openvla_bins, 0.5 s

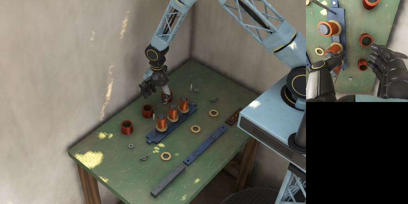R 18 -27 1931, 0 71 70, -74 -47 48, 69, tips 0 -46 176, 30 44 178, 0 46 178, -30 44 178. Camera 2269, -1 -71 -70

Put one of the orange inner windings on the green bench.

216 120 128 128 128 128 114 128 128 128 128 128 128 128 128 128 128 128 128
